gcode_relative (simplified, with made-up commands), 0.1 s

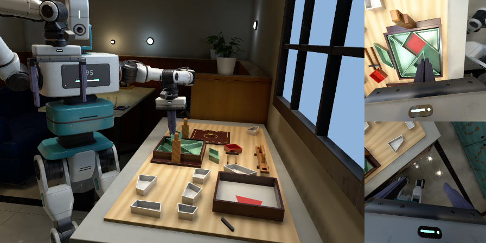R 401 -183 323, 0 0 -100, 0 -100 0, 128. L 340 307 105, 6 6 -100, -73 -68 -8, 2. Base. Camera 1326 -443 519, -75 61 -27, 62 78 4

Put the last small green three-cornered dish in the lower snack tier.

T2 G91 G1 X0.8 Y-2.2 Z-6.5 A0.0 B0.0 C0.0 S0.0
